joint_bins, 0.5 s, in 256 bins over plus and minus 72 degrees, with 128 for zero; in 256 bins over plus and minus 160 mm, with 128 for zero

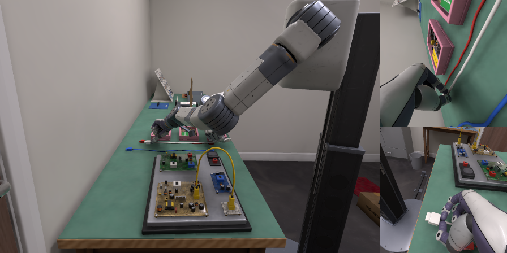R joints 29 35 -59 87 91 -79 -53, 335 -112 23, -49 -5 -87, -11 99 0, 0, tips 17 35 106, 21 50 108, 7 45 63, -10 42 57, -22 41 51. L joints 41 12 -68 67 3 -33 -7, 656 -3 27, 62 26 -74, -39 92 0, 0, tips 15 -39 125, 16 -55 127, 6 -45 63, -10 -42 56, -22 -42 51. Torso joints 790. Base. Camera 162 975 442, 29 -91 -30, -95 -31 3

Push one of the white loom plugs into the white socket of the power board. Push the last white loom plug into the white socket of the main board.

138 134 135 171 116 133 150 1 128 128 128 128 128 128 128 128 130 128 127 130 129 128 129 146 152 124 156 195 109 111 0 129 127 127 129 130 127 128 128 130 128 128 128 128 128 129 127 128 128 128
